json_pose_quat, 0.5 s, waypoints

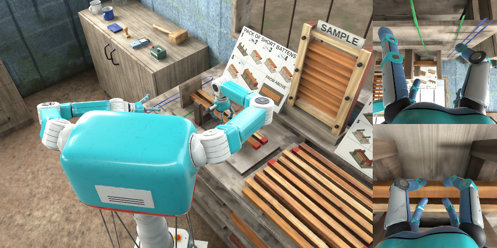R 533 -267 900, 3 -3 -100, 100 4 3, 48, tips 0 -31 122, 30 0 122, 0 31 122, -31 0 122. L 497 94 931, 56 -53 -64, 16 82 -54, 100, tips 0 57 123, 90 0 114, 0 -57 123, -90 0 114. Base. Camera -686 -356 2093, 69 16 -71, 16 -98 -6
{"right": {"position": [0.533, -0.267, 0.900], "rotation": [0.021, 0.693, 0.721, -0.001], "gripper": 0.048, "thumb": [0.000, -0.031, 0.122], "index": [0.030, 0.000, 0.122], "middle": [0.000, 0.031, 0.122], "ring": [-0.031, 0.000, 0.122]}, "left": {"position": [0.497, 0.094, 0.931], "rotation": [0.305, -0.010, 0.905, -0.297], "gripper": 0.100, "thumb": [0.000, 0.057, 0.123], "index": [0.090, 0.000, 0.114], "middle": [0.000, -0.057, 0.123], "ring": [-0.090, 0.000, 0.114]}, "base": [0.000, 0.000, 0.000]}

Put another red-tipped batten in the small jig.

{"right": {"position": [0.544, -0.277, 0.910], "rotation": [0.139, 0.689, 0.711, 0.002], "gripper": 0.047, "thumb": [0.000, -0.030, 0.122], "index": [0.029, 0.000, 0.122], "middle": [0.000, 0.030, 0.122], "ring": [-0.030, 0.000, 0.122]}, "left": {"position": [0.496, 0.094, 0.931], "thumb": [0.000, 0.056, 0.123], "index": [0.094, 0.000, 0.110], "middle": [0.000, -0.056, 0.123], "ring": [-0.093, 0.000, 0.111]}}
